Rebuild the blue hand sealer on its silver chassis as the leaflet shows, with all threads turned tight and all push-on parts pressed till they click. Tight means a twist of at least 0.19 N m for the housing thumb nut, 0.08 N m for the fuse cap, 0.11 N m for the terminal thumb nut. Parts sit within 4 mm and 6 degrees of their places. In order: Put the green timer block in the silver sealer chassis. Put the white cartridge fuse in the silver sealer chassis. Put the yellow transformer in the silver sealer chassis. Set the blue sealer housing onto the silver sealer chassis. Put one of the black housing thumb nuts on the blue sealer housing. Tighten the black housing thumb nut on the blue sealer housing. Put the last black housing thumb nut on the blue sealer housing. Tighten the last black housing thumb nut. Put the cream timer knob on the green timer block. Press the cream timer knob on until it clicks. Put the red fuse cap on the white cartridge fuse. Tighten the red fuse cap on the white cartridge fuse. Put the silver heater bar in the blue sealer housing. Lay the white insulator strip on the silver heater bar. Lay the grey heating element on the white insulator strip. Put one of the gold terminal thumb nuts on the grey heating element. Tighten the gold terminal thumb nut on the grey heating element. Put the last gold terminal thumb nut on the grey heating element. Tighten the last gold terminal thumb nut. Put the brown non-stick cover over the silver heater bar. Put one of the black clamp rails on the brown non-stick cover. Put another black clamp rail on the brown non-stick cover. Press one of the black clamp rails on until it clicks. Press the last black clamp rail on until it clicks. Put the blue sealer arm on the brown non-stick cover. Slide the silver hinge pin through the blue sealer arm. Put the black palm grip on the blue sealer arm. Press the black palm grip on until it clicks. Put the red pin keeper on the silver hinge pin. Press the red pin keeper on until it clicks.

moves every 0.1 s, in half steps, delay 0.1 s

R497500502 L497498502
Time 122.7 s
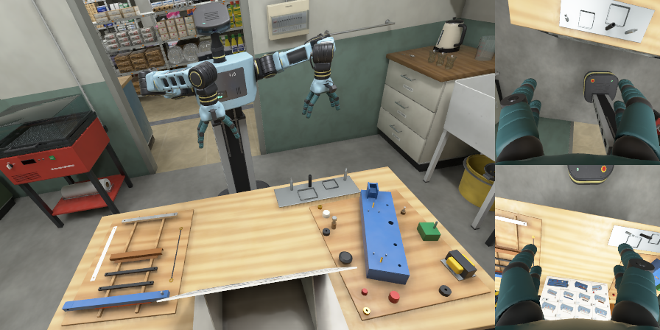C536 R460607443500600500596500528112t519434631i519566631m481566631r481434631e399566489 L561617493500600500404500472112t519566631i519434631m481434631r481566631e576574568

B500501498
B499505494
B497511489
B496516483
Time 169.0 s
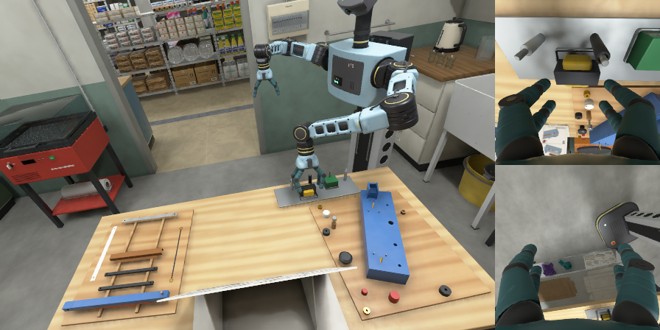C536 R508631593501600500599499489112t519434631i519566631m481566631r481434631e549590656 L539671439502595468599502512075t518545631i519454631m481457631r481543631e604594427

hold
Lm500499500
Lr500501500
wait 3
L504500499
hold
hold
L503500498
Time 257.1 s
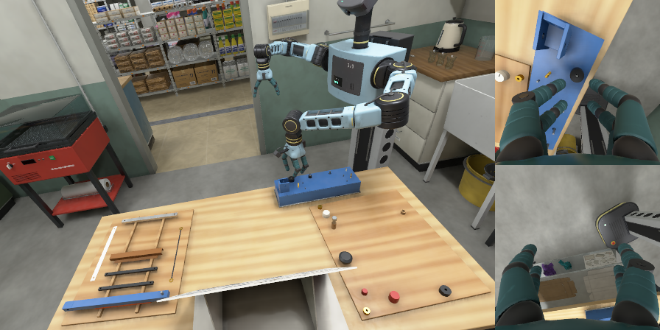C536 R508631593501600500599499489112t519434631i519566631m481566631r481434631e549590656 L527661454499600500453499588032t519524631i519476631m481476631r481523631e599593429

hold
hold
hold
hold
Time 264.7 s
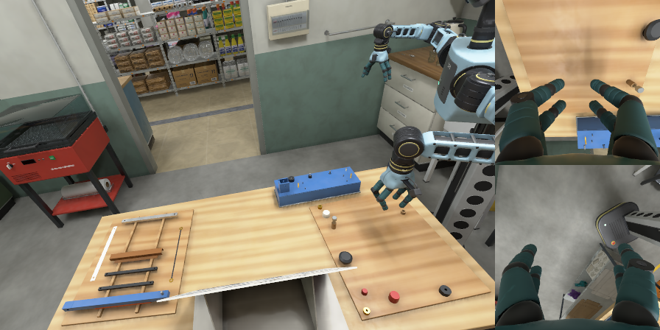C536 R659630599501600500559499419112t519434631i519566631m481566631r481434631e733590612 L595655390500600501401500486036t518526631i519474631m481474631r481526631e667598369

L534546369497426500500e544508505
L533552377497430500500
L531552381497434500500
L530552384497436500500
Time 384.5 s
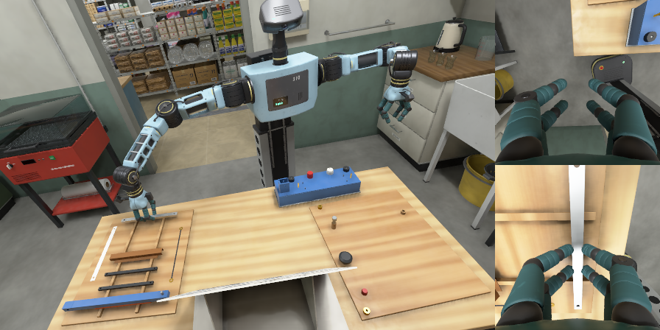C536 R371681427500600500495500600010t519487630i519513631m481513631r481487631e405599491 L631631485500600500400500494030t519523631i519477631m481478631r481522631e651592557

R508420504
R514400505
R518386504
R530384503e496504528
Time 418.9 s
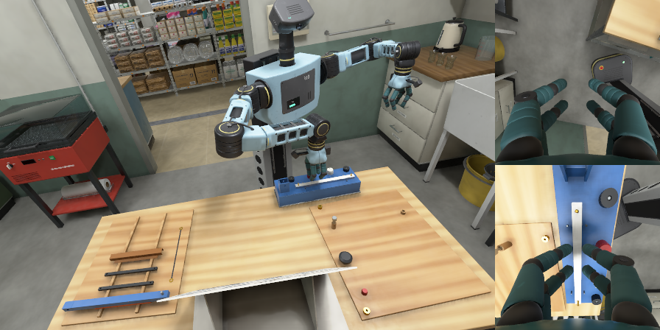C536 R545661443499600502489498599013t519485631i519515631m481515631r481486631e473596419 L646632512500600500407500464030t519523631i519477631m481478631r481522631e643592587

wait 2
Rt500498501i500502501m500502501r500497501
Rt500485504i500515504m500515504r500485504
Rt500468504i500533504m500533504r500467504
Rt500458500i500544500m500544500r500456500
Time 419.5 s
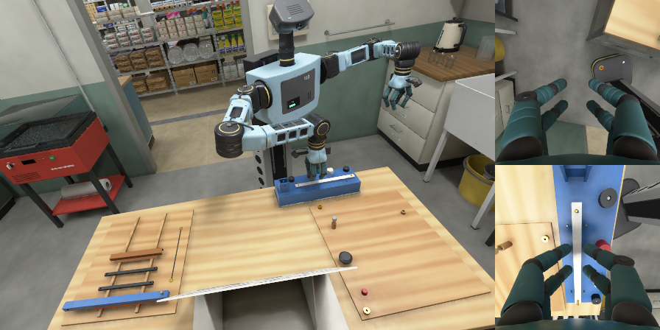C536 R545661443499600502489498599021t519481633i519518632m481518632r481482632e473596419 L646632512500600500407500464030t519523631i519477631m481478631r481522631e643592587

Rt500464496i500538496m500538496r500462496
hold
hold
Ri500505499r500495499
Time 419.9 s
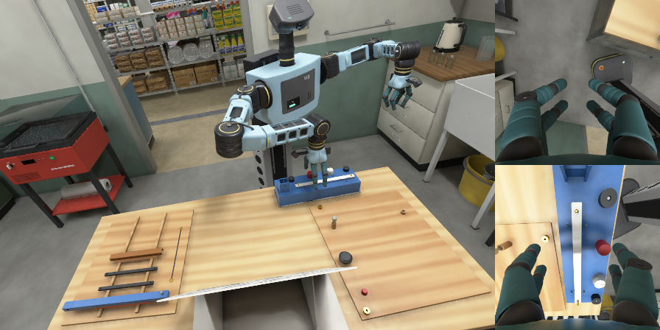C536 R545661443499600502489498599108t519437632i519561632m481561632r481439632e473596419 L646632512500600500407500464030t519523631i519477631m481478631r481522631e643592587

hold
R493498498500502500500t500511500i500488500m500488500r500512500
R485498494500506500500t500512500i500488500r500512500
R471496485500510500500t500511500i500489500m500489500r500511500
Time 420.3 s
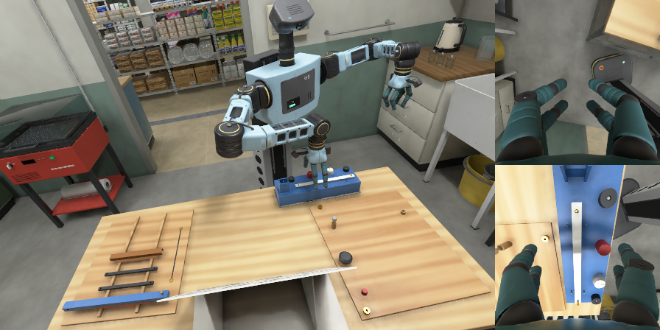C536 R545661443499600502489498599111t519437632i519564632m481563631r481436632e473596419 L646632512500600500407500464030t519523631i519477631m481478631r481522631e643592587

R454494472500516500500t500510499i500490499m500490499r500510499
R433492458500524500500t500511498i500489499m500489498r500510499
R411488445500532500500t500511493i500489495m500489493r500511495
R393486435500540500500t500515485i500488488m500486486r500512488
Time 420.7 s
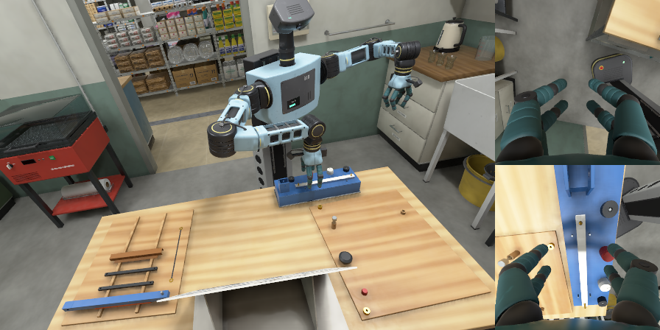C536 R540660439499600502496498600080t519453631i519549631m481548631r481451631e466596421 L646632512500600500407500464030t519523631i519477631m481478631r481522631e643592587

R383486431498544501500t500515483i500483482m500484483r500517482
R377486430498546501500t500512487i500486485m500487486r500514485
R373486431498546501500t500509492i500490489m500490490r500511489
R369488433498546501500t500508496i500492493m500492494r500508493
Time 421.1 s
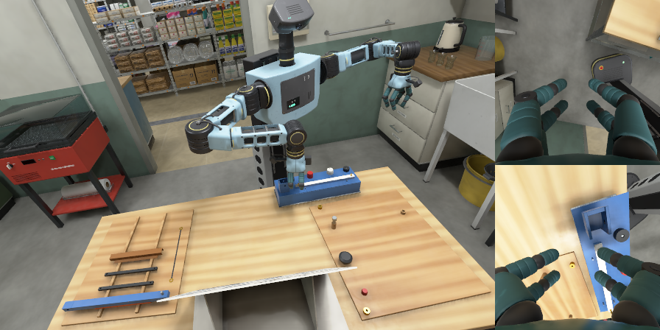C536 R523658428500600502518498598044t519471614i519531616m481530615r481469616e447595430 L646632512500600500407500464030t519523631i519477631m481478631r481522631e643592587

R367488437498546501500t500509498i500492496m500492497r500508496
R365492441498546501500t500509499i500491498m500491498r500509498
R364494442500546503500t500506499m500494499r500506499
R363496445500546503500i500494499m500494499r500506499e448502587 Le502498499
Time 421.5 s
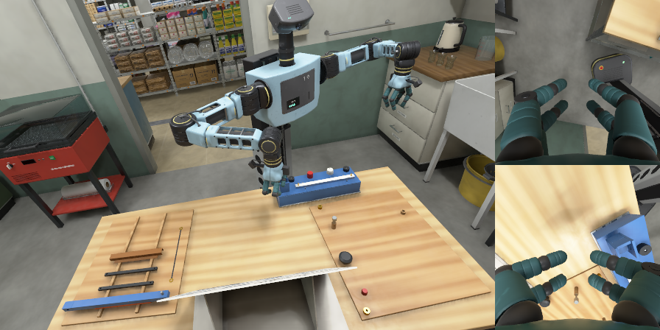C536 R503656418501600502541498591024t519482610i519521610m481521610r481479610e432595445 L646632512500600500407500464030t519523631i519477631m481478631r481522631e643592587

R361498449500548503500t500502499i500497499m500497499r500503499e457504583
R361500455500548503500t500505497i500493496m500493496r500507496e463506578
R359502459500548503500t500502499i500497498m500497498r500503498
R358506464500546503500t500499501i500500501m500500501r500500501
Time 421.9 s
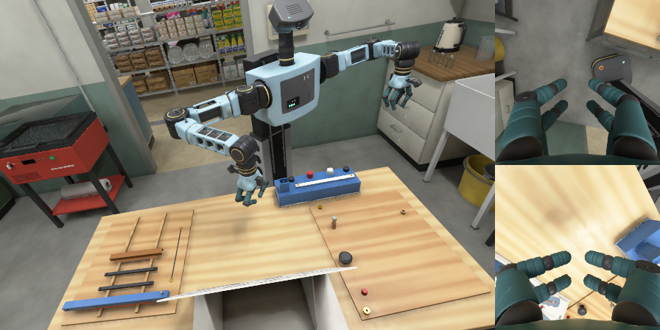C536 R482656409501600501563498578013t519486608i519515608m481515608r481485608e424595458 L646631512500600500407500464030t519523631i519477631m481478631r481522631e643591587

R359512466498546501500
R363522471498544501500e486502551
R368532474498542504500e491504537
R373540478498540504500e493504528
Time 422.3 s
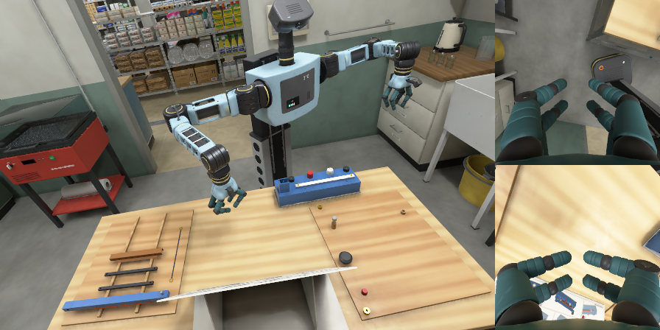C536 R461657403502600501580498560013t519485609i519515609m481514609r481485609e420595468 L646631512500600500407500464030t519523631i519477631m481478631r481522631e643591587

R380550483500538503500e496504521
R385554487500536503500e497502512
R390558490500536503500e499504508
R392558494500534503500e500504503
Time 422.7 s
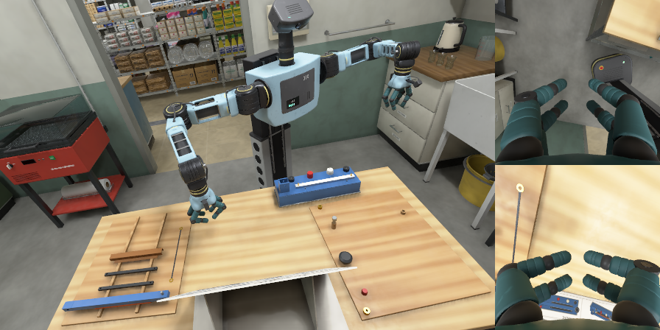C536 R442664400501600501591498542014t519485609i519515609m481515609r481485609e419596472 L646631512500600500407500464030t519523631i519477631m481478631r481522631e643592587

R396556496498534501500e501508502
R399556496498532501500e502510496
R401556495497532502500
R408552497498528504500
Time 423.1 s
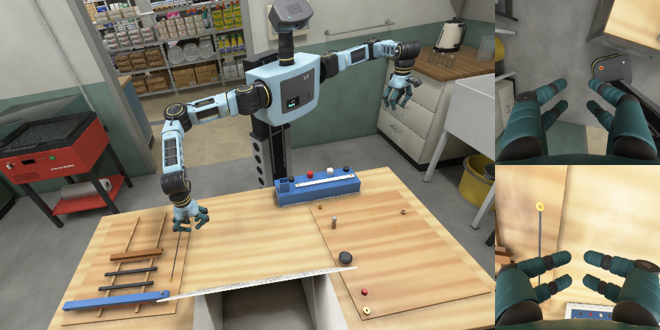C536 R426673399501600501597498525014t519485609i519515609m481515609r481485609e420597472 L646631512500600500407500464030t519523631i519477631m481478631r481522631e643591587

R418544497498526504500
R436534498500520503500
R452524499500514503500
R469514499498510501500
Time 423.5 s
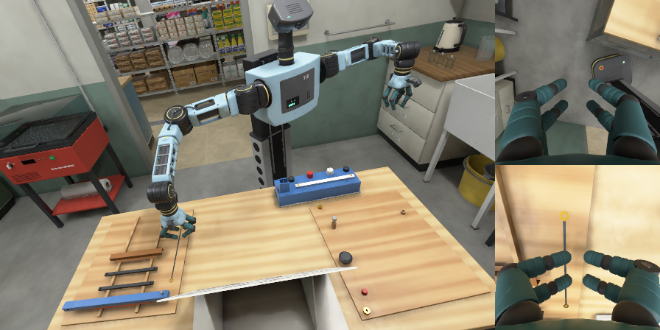C536 R413681398501600500599499511014t519485609i519515609m481515609r481485609e420598469 L646631512500600500407500464030t519523631i519477631m481478631r481522631e643591587

hold
R493502500
hold
hold
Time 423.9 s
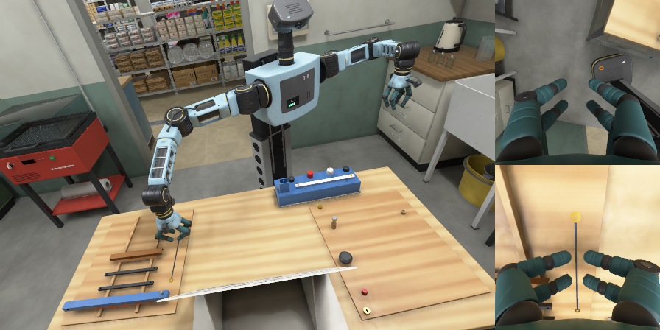C536 R409683398500600500600500507014t519485609i519515609m481515609r481485609e421599468 L646631512500600500407500464030t519523631i519477631m481478631r481522631e643591587

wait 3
R502498503
hold
hold
R501498502
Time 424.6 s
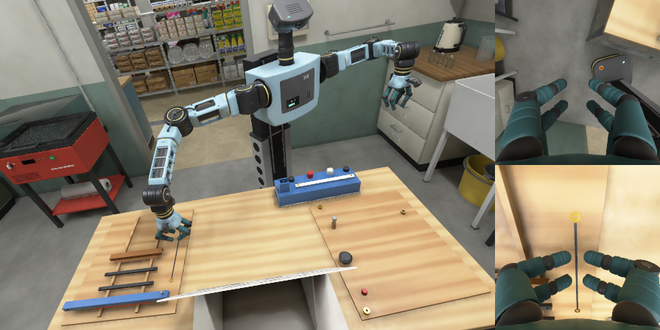C536 R409683398500600500600500507014t519485609i519515609m481515609r481485609e421599468 L646631512500600500407500464030t519523631i519477631m481478631r481522631e643591587

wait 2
R500502500
R499508498
R498518497501498502500
R496528498
R496532498
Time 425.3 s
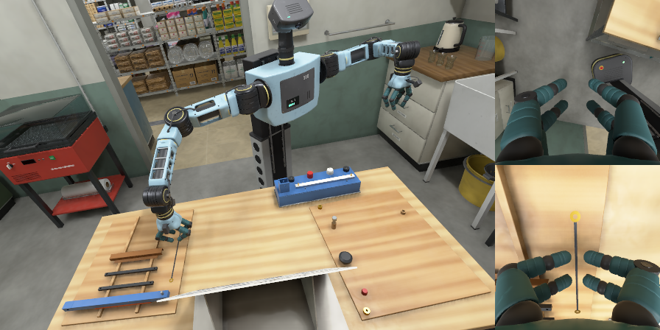C536 R409684397500600500600500507014t519485609i519515609m481515609r481485609e421599467 L646631512500600500407500464030t519523631i519477631m481478631r481522631e643591587

R497532500e505512484
R500526500
R500518500
hold
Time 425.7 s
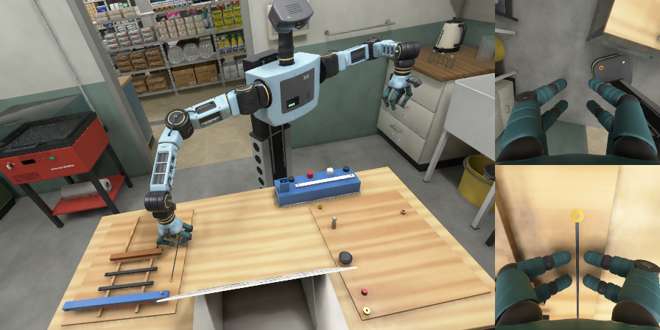C536 R408689397500600501600500507014t519485609i519515609m481515609r481485609e422600464 L646631512500600500407500464030t519523631i519477631m481478631r481522631e643591587

R500504503
hold
hold
Rt500505500i500495500m500496500r500505500
hold
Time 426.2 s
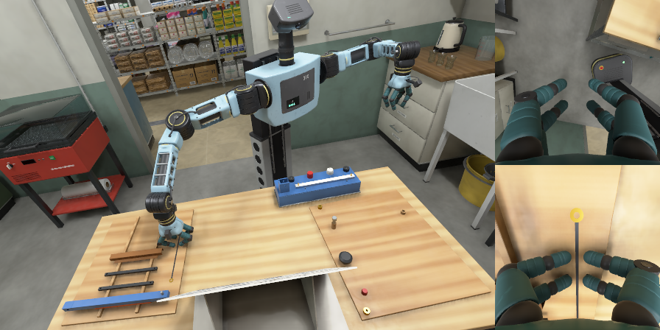C536 R408690397499600500600501507013t519485609i519515609m481514609r481485609e422601463 L646631512500600500407500464030t519523631i519477631m481478631r481522631e643591587

Rt500505500m500495500
Rt500505501i500496501m500496501r500504501
Rt500504501i500496501m500496501r500504501
Rt500504501i500496501m500496501r500504501
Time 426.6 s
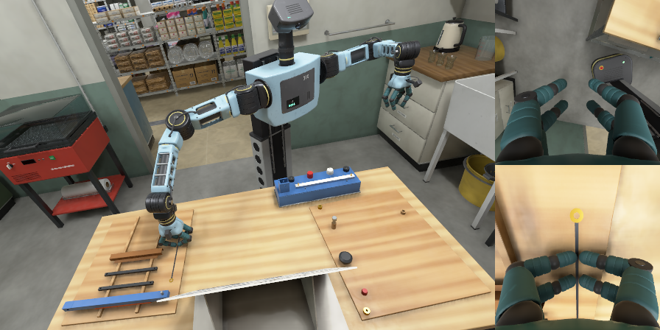C536 R409690397499600500600501507001t519492609i519509609m481509609r481491609e422601463 L646631512500600500407500464030t519523631i519477631m481478631r481522631e643591587

Rt500503500i500496500m500496500r500505500
Rt500503498i500496497m500496497r500504497
Rt500506495i500491493m500492493r500508493
Rt500508494i500488491m500489491r500511491
